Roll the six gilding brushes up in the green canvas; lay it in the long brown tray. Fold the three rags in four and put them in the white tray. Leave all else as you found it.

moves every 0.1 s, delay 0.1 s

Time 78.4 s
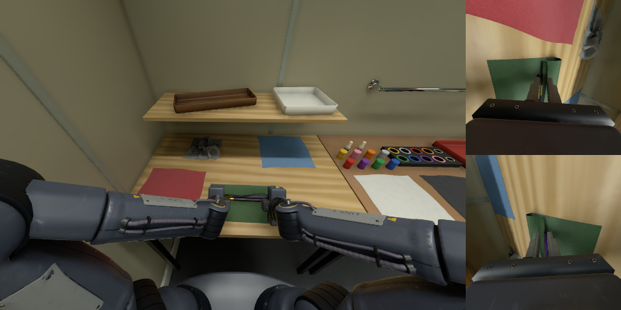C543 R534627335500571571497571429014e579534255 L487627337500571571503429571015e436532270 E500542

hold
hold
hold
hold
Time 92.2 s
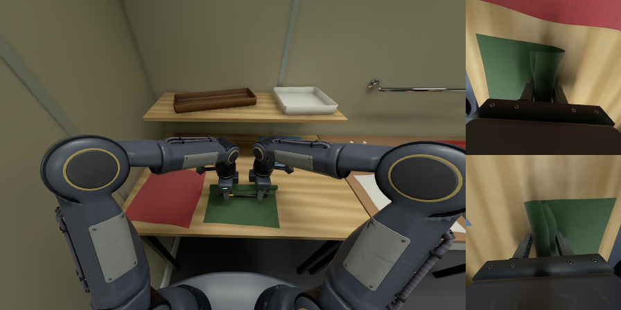C543 R526632344500600500497500400048e568539288 L494633343500600500502500600031e443540294 E500542

R500501499
hold
R500500499
hold
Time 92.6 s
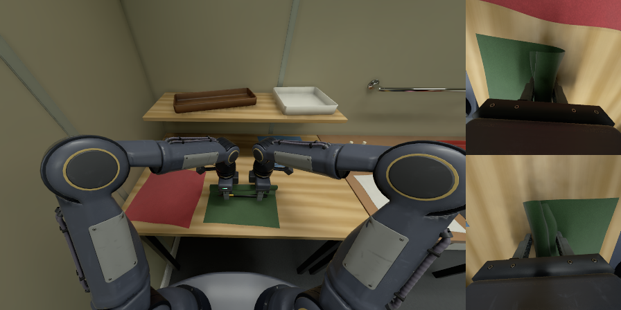C543 R526633344500600500497500400048e568539288 L494633343500600500502500600031e443540294 E500542

hold
R500495499500500500527
R500490499
R500485499501500501500
R500482498
R501480498500500502500
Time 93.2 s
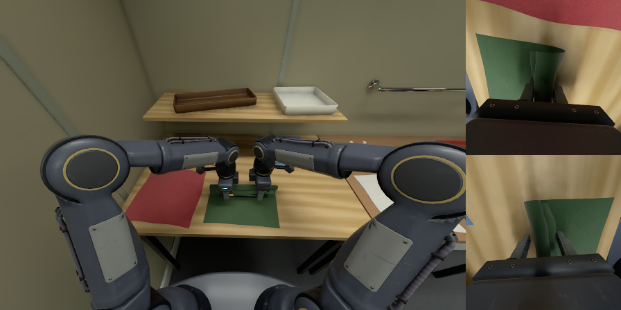C543 R526629343499600500497500400069e569538285 L494633343500600500502500600031e443540294 E500542

R501481498
R502484497500500502500
R502486497500500503500
R506489498500500508500
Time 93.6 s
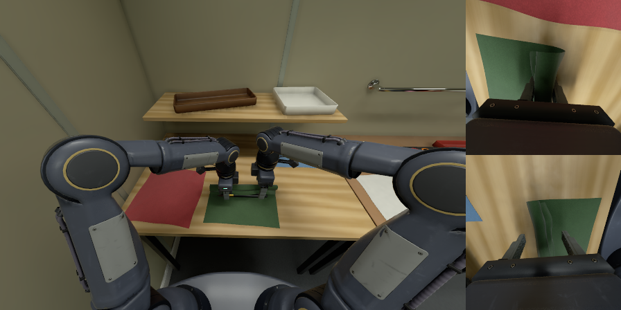C543 R527621343496600500498500400075e571537281 L494633343500600500502500600031e443540294 E500542

R512491498500500513500
R521493497501500516500
R527494497501500518500
R529495498501500518500
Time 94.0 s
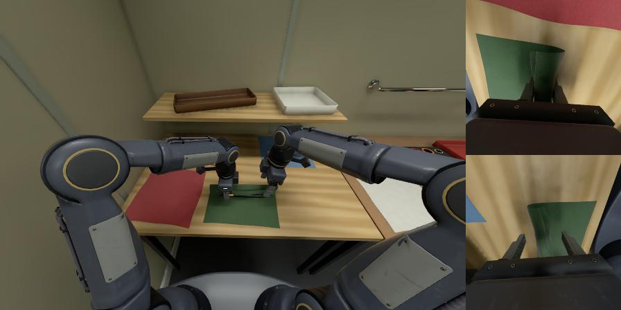C543 R533618342476597501498500400075e578536272 L494633343500600500502500600031e443540294 E500542

R527496498500500517500
R523500498500500517500
R520503498500500518500
R517506498500499518500
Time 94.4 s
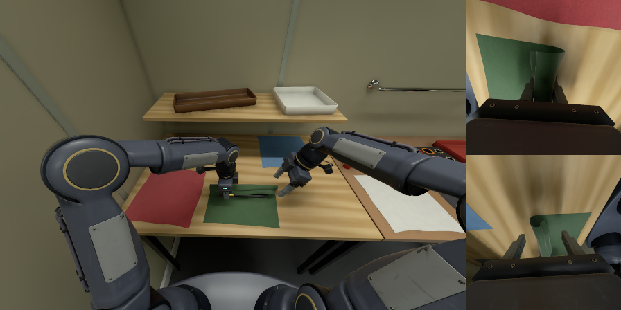C543 R544617342452588501497500400075e582537269 L494633343500600500502500600031e443540294 E500542

R516508499501500517500
R514511499501500517500
R511513498501500516500
R508511499501500512500
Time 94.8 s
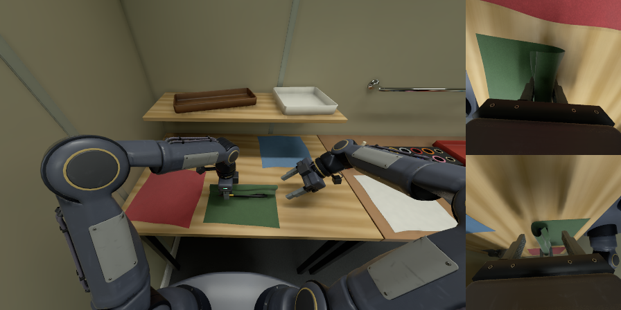C543 R547629340431572502496500400075e582548272 L490641342500600500503500600031e439548294 E500542

R506509499500500510500
R504507499500500507500
R502505499500500504500
hold
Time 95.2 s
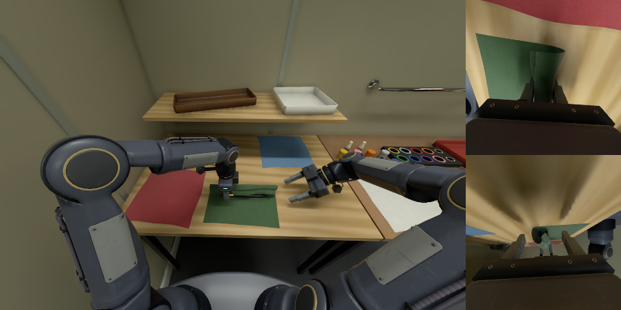C543 R550633340422563503496500400075e585550275 L490641342499600500503500600031e439548294 E500542

hold
hold
R498496499500500497497
R495492499500500493500
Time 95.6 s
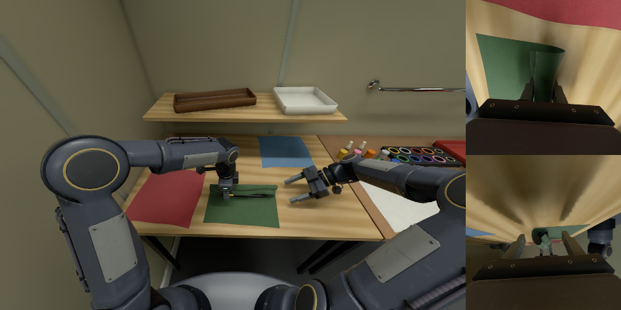C543 R550633340422562503496500400075e585550275 L490641342499600500503500600031e439548294 E500542

R491488500500500489500
R489486500500500485497
R486484500500500482500
R484485500499500481497
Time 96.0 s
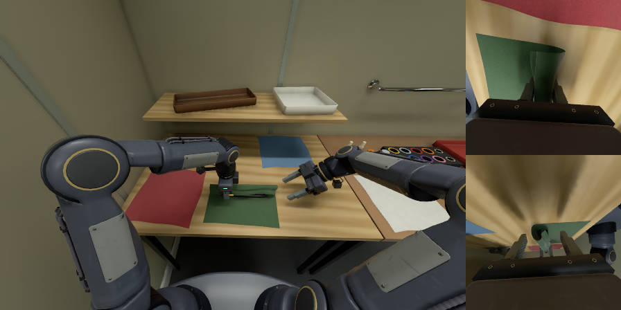C543 R546629340434575502496500400069e580546269 L490641342499600500503500600031e439548294 E500542

R483487500499500481500
R483491500500500482497
R481494500500500483500
R478497501500500482497
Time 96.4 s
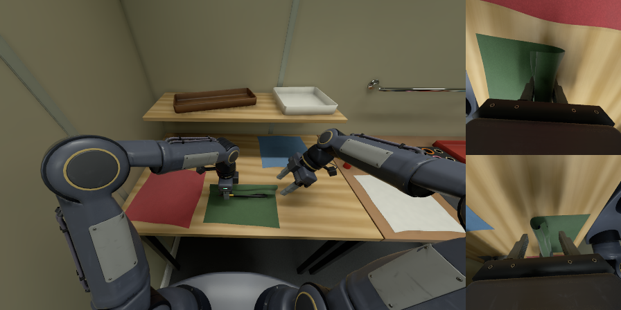C543 R543616342457590501498500400063e580536269 L494633343499600500502500600031e443540294 E500542

R475499502500500483500
R471500501500500483497
R473501500499500484500
R477500500499500484497
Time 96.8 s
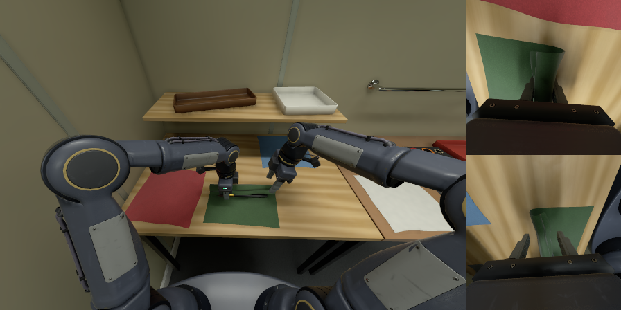C543 R532616342481598501498500400057e575536276 L494633343499600500502500600031e443540294 E500542

R486501500500500488500
R492503500500500492500
R496507499500500496500
R498511499500500498500
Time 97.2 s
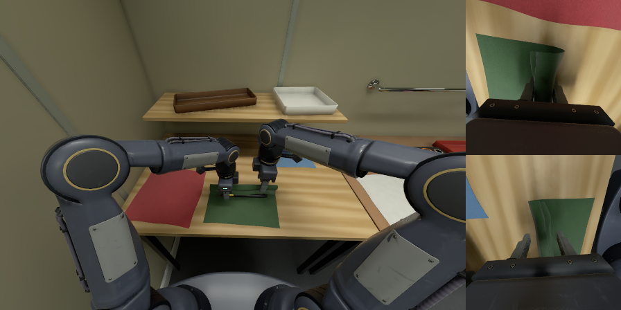C543 R526617343497600500498500400054e571537281 L494633343499600500502500600031e444540294 E500542

R499513499500500499500
R499514499500500499500
R499513499
R499511499500500499500
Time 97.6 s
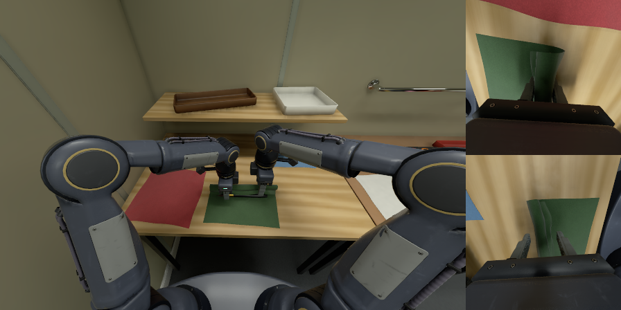C543 R526623343499600500498500400054e570537284 L494633343500600500502500600031e443540294 E500542

R500507499
R500504499
R500502499
hold
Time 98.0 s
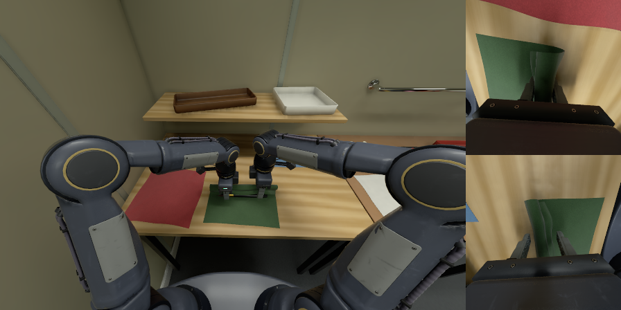C543 R526626343500600500498500400054e570538285 L494633343500600500502500600031e443540294 E500542

hold
hold
R500499499500500500497
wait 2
R500499498
R500499498500500500496
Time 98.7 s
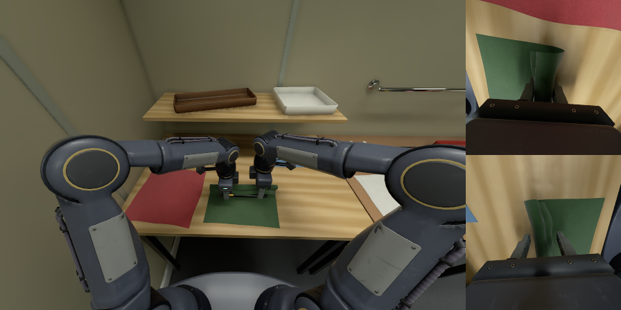C543 R526626343500600500498500400051e570538285 L494633343500600500502500600031e443540294 E500542

hold
R499500499500500500497
hold
R500499499501500500497
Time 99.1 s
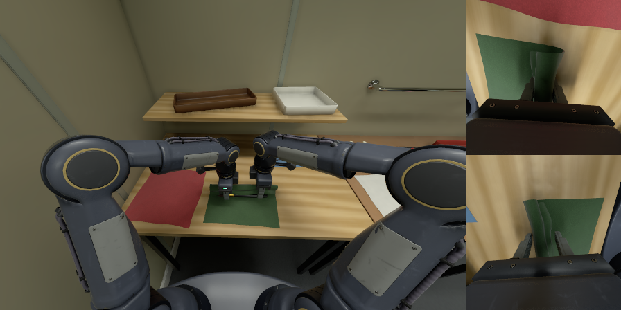C543 R526626342500600500498500400047e570538285 L494633343500600500502500600031e443540294 E500542

hold
R500499500500500500497
hold
R500500499500500500497
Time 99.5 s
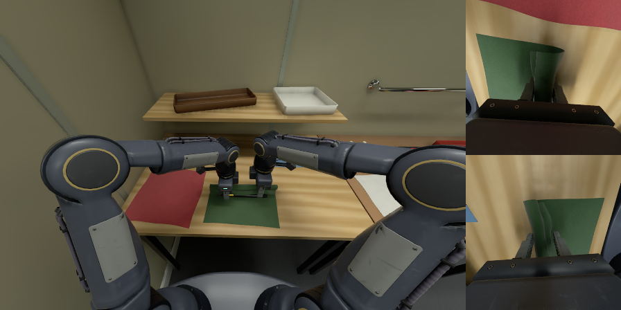C543 R526626343500600500498500400041e570538285 L494633343500600500502500600031e443540294 E500542

hold
R500499499500500500497
hold
R499500499500500500497
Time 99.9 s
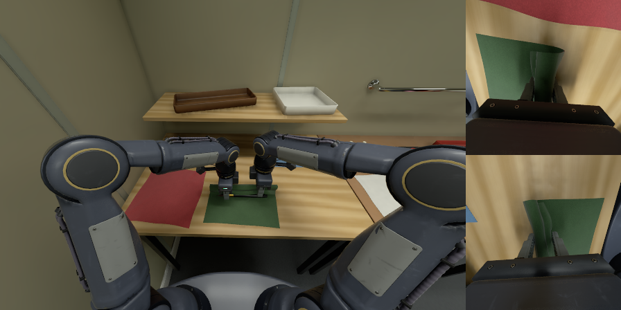C543 R526626342500600500498500400035e570538285 L494633343500600500502500600031e443540294 E500542

R499499499
R499496499500500500497
R498493500
R497491500
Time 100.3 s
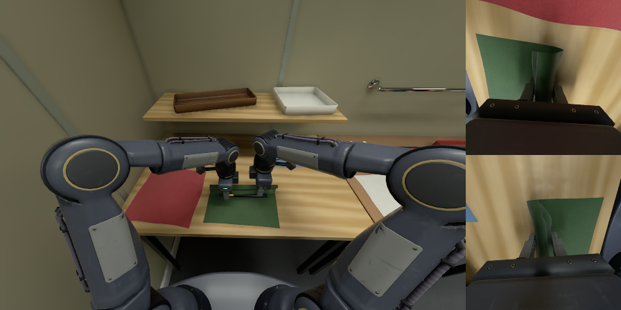C543 R525625342500600500498500400029e570538284 L494633343500600500502500600030e443540294 E500542

R496491500
R497493500
R499497501
R500500502
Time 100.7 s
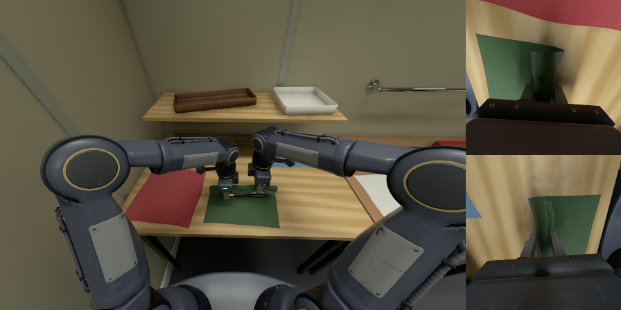C543 R524622343500600500498500400029e569537284 L494633343500600500502500600030e443540294 E500542

R500502503500500500503
R500502502
R500501502
hold
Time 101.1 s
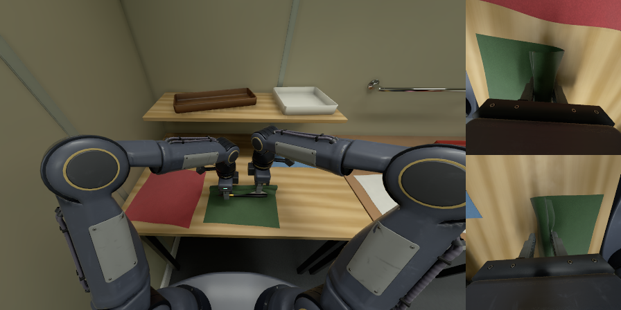C543 R524623344500600500498500400032e569538286 L494633343500600500502500600030e443540294 E500542

hold
hold
hold
hold
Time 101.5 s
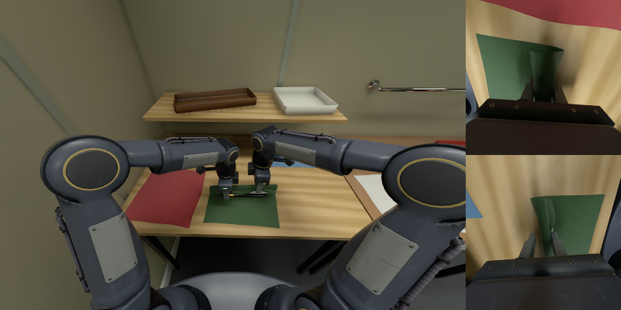C543 R524623344500600500498500400032e569538286 L494633343500600500502500600030e443540294 E500542

R500500499
R500501499
R500503499
R500504499
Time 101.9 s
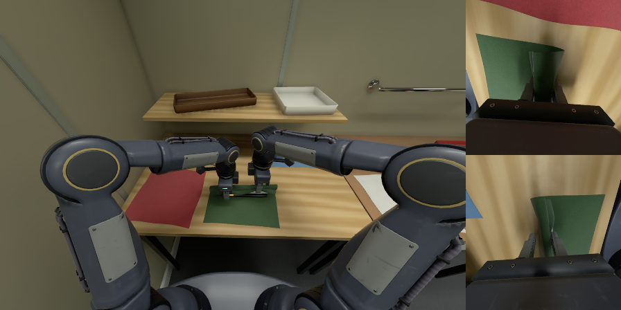C543 R524624344500600500498500400032e569538286 L494633343500600500502500600030e443540294 E500542

R500504498
R500505498
R500505497501500499497
R500505496501500499508
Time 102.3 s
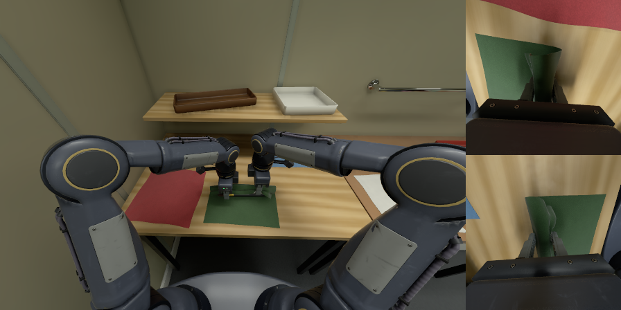C543 R524625344500600500498500400033e569538286 L494633343500600500502500600031e443540294 E500542

R500505496
R500506496500500500490
R500508496499500500497
R500509497
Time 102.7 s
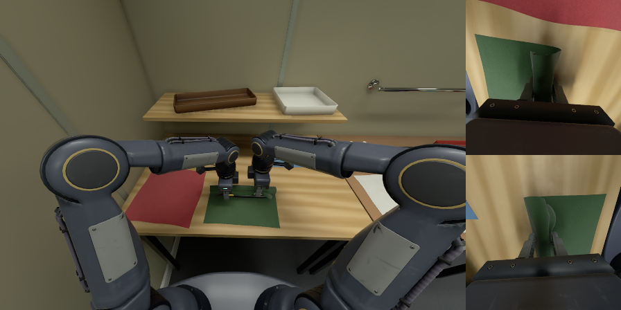C543 R524626343500600500498500400033e569538286 L494633343500600500502500600032e443540294 E500542

R500510498 L500500499500500500507
R500506499501500500503
R500506498
R500504499 L500499499500500500508
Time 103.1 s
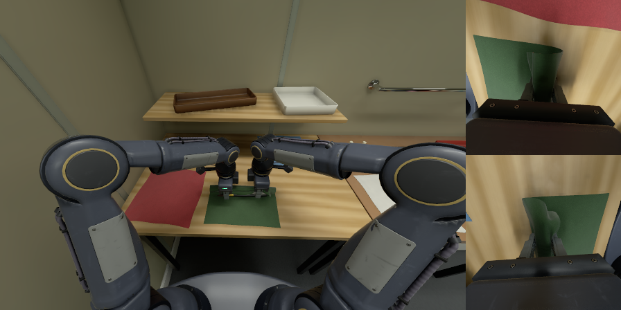C543 R524629342500600500498500400030e569538286 L494633343499600500502500600030e443540294 E500542

R499504499
R499504499
R500504499
R500504499
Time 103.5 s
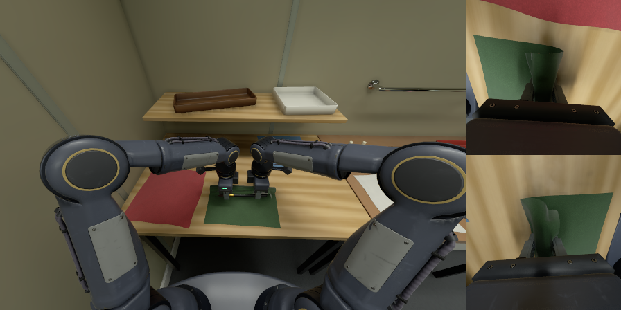C543 R524632342500600500498500400031e568538287 L494633343499600500502500600029e443540294 E500542

R500503499
R500503499
hold
R500503499
hold
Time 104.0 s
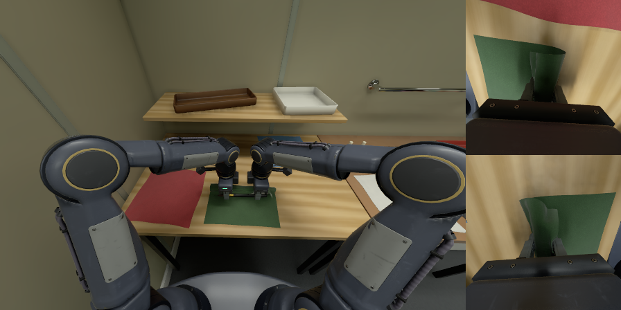C543 R524632342500600501498501400031e568539288 L494633343499600500502500600029e444540294 E500542

hold
hold
hold
hold
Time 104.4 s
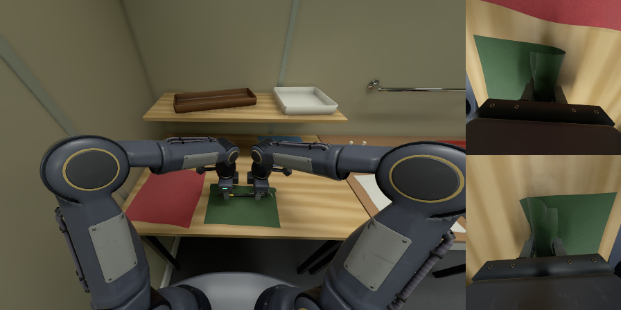C543 R524633342500600501498501400031e568539288 L494633343499600500502500600029e443540294 E500542

R500499499499500500497
hold
hold
R500499499500500500497
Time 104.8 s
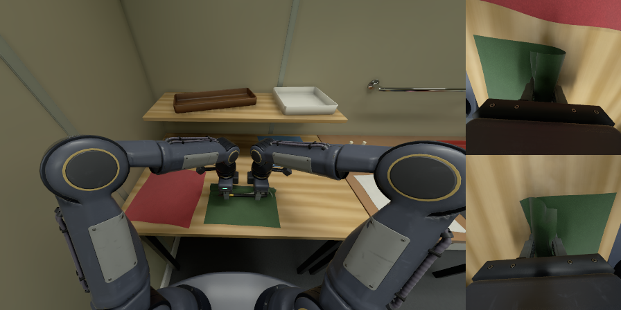C543 R524633342500600500498500400029e568539288 L494633343499600500502500600030e443540294 E500542

hold
hold
hold
hold
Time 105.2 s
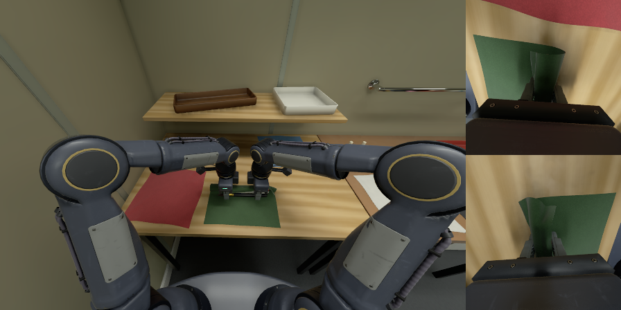C543 R524633342500600500498500400029e568539288 L494633343500600500502500600030e443540294 E500542

R500498500
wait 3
L500499499500500500512
hold
L500498499
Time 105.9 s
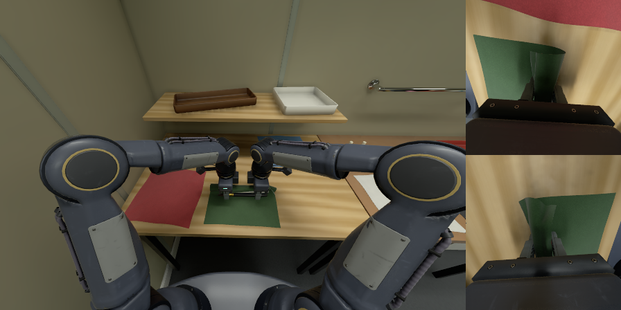C543 R524633342500600500498500400029e568539288 L494633343500600500502500600030e443540294 E500542

hold
hold
R499499499 L499499499
hold
hold
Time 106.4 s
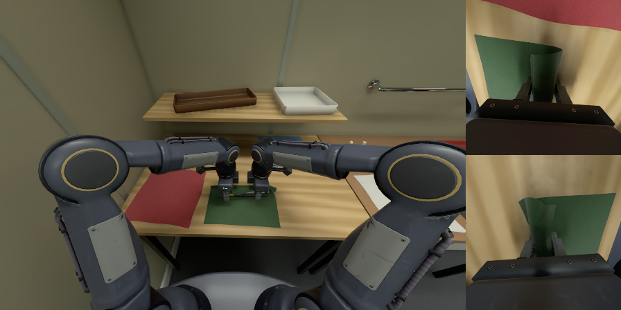C543 R524633342500600500498500400029e568539288 L494633343500600500502500600042e443540294 E500542

hold
hold
L500497499
L500494499
L500490499
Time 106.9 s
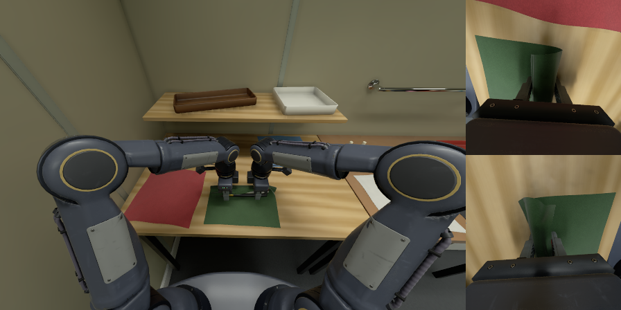C543 R524633342500600500498500400029e568539288 L494632343500600500502500600042e443540293 E500542

L500488499
R500499499 L500487499
L500488499
L500490500
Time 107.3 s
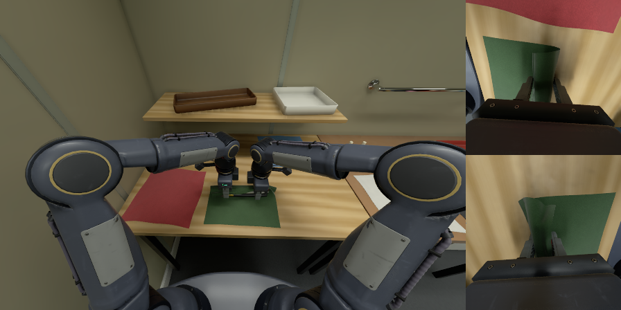C543 R524633342500600500498500400029e568539288 L494627343500600500502500600042e442539291 E500542

L500491501
L500494501
L500496500
hold
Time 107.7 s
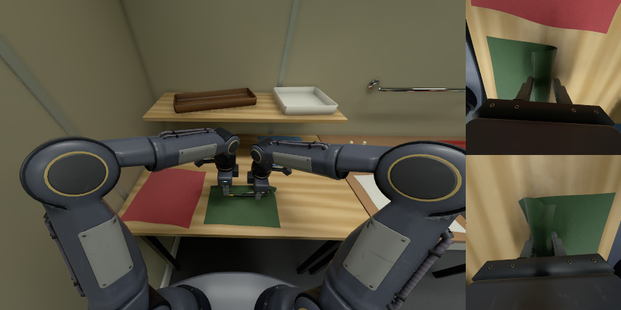C543 R524633342500600500498500400029e568539288 L494624343500600500502500600042e442539291 E500542

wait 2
L500500500
L500502500
L500503501
L500504501
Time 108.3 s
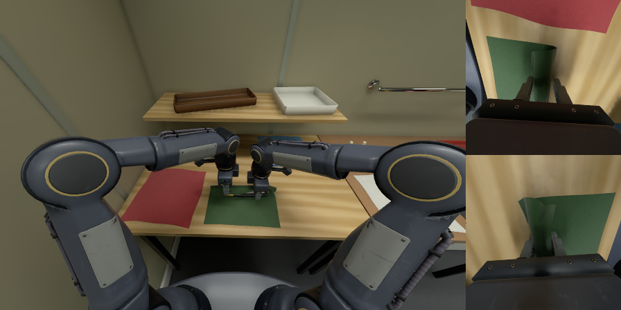C543 R524633342500600500498500400029e568539288 L494624344500600500502500600042e442539291 E500542

L500505500
L500506499
L500505499
L499505499
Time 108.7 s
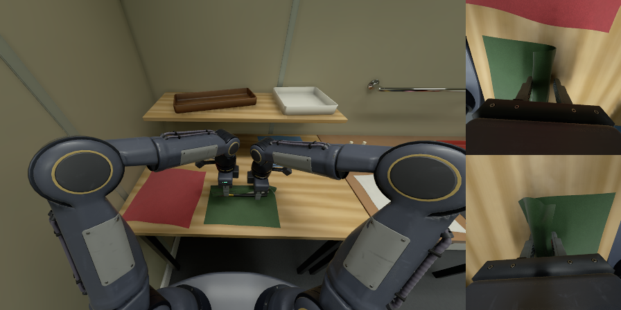C543 R524633342500600500498500400029e568539288 L494627344500600500502500600042e443539292 E500542

L499506499
L500506500
L500506500
L500505499
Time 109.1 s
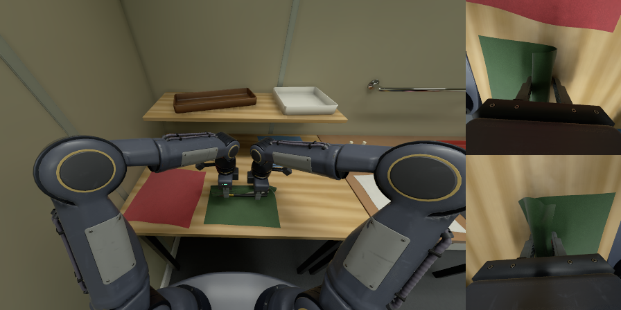C543 R524633342500600500498500400029e568539288 L494630344500600500502500600042e443540293 E500542

L500505499
L500505499
L499504499
L499503499
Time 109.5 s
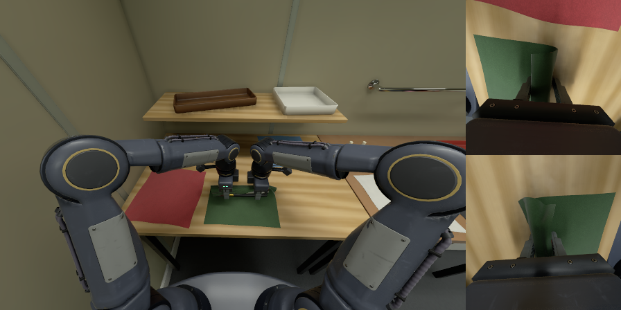C543 R524633342500600500498500400029e568539288 L494632344500600500502500600042e443540294 E500542

L500502499
L500501500
hold
hold
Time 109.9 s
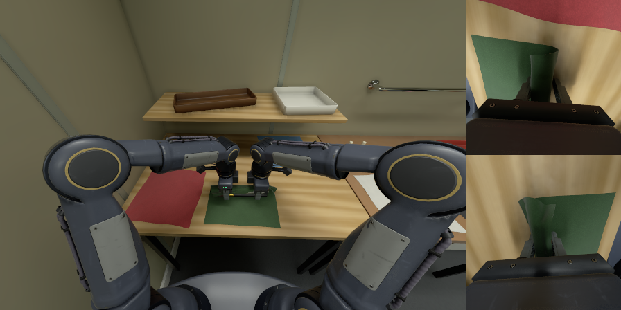C543 R524633342500600500498500400029e568539288 L494633344500600500502500600042e444540295 E500542

hold
L500499497500501500497
L500499496
L500499496
L500499497
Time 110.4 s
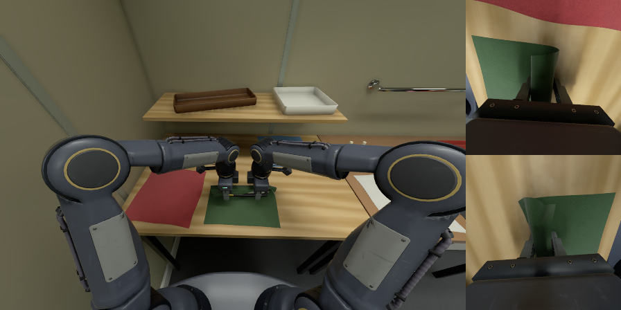C543 R524633342500600500498500400029e568539288 L494633343500600500503500600042e443540294 E500542

hold
L500500499500500500497
L500500499
L500500499500500500497
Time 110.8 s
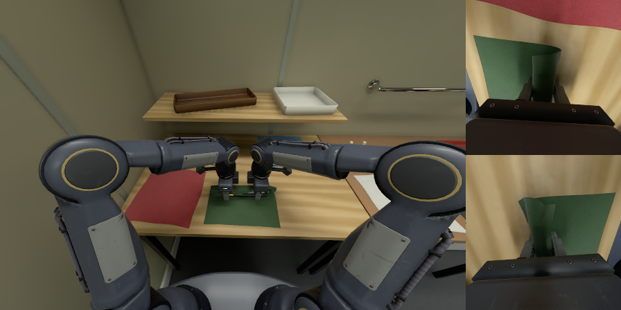C543 R524633342500600500498500400029e568539288 L494633343500600500503500600036e443540294 E500542

hold
L499499499500500500497
hold
L500499499500500500497
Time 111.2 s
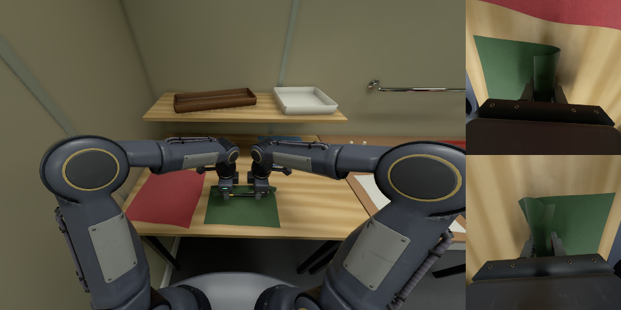C543 R524633342500600500498500400029e568539288 L494633343500600500503500600030e443540294 E500542

hold
hold
R500499497501500500513
R500499495
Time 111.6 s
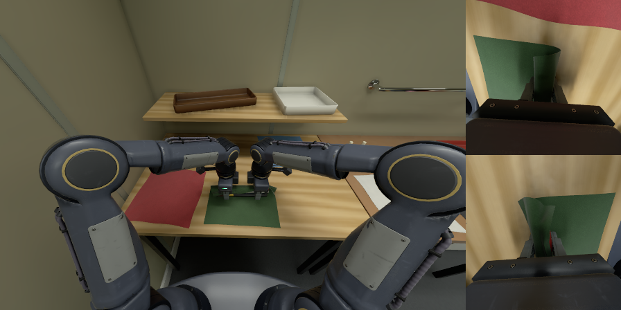C543 R524633342500600500498500400029e568539288 L494633343499600500503500600030e443540294 E500542

R500499495500500500500
R500499495
hold
hold
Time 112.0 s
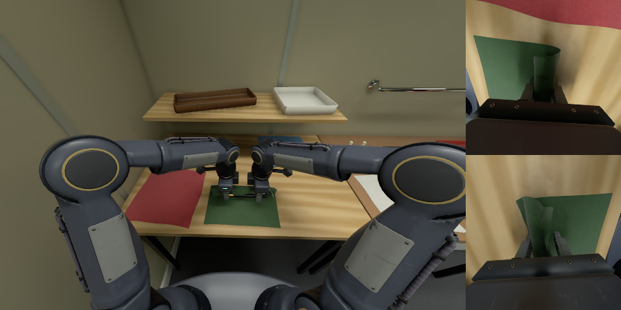C543 R524632341500600500498500400042e569538287 L494633343500600500503500600030e443540294 E500542

hold
hold
hold
R499498499
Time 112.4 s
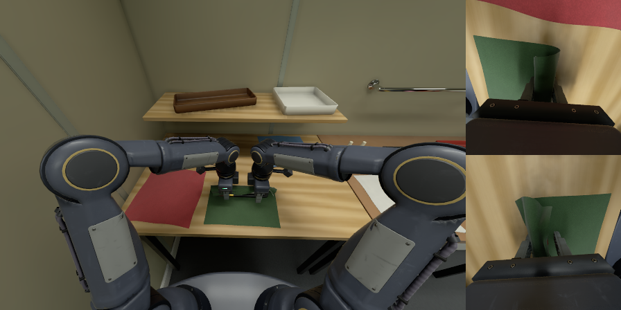C543 R524632341500600500498500400042e569538287 L494633343500600500503500600030e443540294 E500542

R499497499
R500495500
R500494500
R500493499
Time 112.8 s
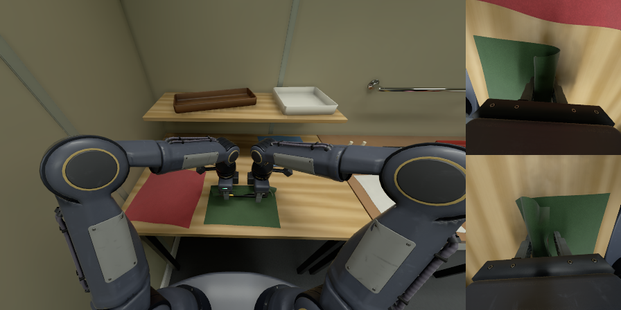C543 R524631341500600500498500400042e569538286 L494633343500600500503500600030e443540294 E500542

R500492499
R500492499
R500493499
R500493499
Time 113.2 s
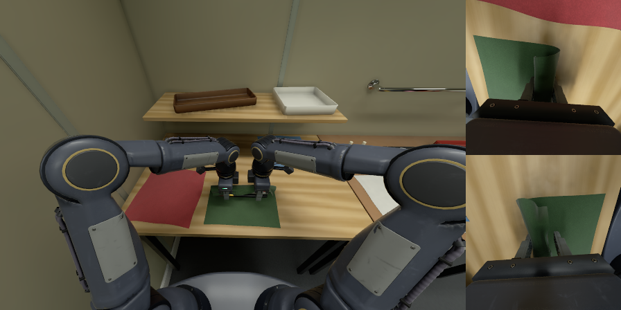C543 R524628341500600500498500400042e569538285 L494633343500600500503500600030e443540294 E500542

R500493499
R500492499
R500492499
R500492498
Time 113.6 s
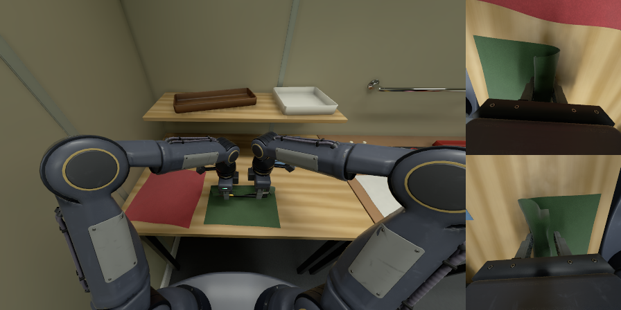C543 R524625341500600500498500400042e570537283 L494633343500600500503500600030e443540294 E500542

R499493497
R499494497
R500495497
R500496496
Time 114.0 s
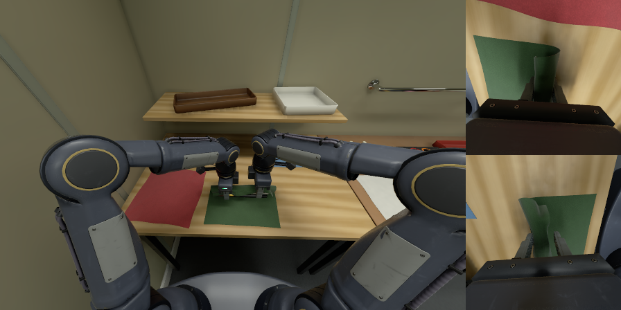C543 R524623340500600500498500400042e570537282 L494633343499600500503500600030e443540294 E500542

R500497496
R500498496
R500498497
hold
